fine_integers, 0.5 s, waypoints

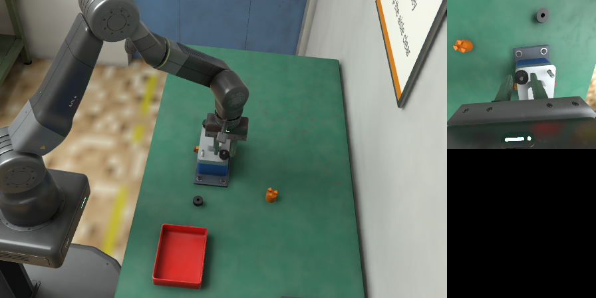R 532 238 108, 0 0 -100, -100 -4 0, 34. Base. Camera 591 -696 1175, -4 66 -75, 99 14 6
53165,23810,10845,22647,-21752,27,3427,0,0,0

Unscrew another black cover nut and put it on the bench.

53137,23772,10643,18787,-25167,32,3426,1,4,0
